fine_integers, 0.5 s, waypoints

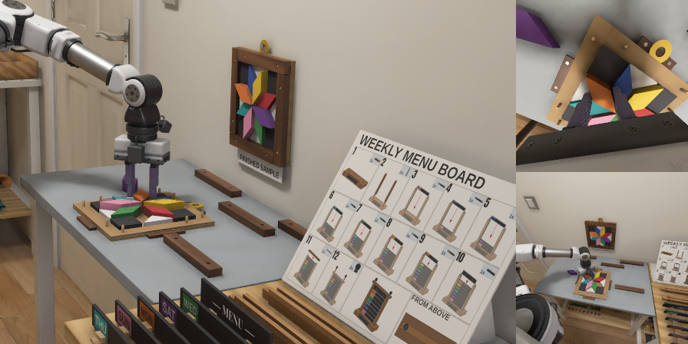R 629 98 40, 0 0 -100, 84 -54 0, 39. Base. Camera 294 -1666 598, 31 91 -27, 95 -31 4
62866,9762,4032,-27504,-15095,11,3947,0,0,0

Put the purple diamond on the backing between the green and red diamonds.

62987,16921,6935,-26463,-16916,-10,4747,2,-3,-1
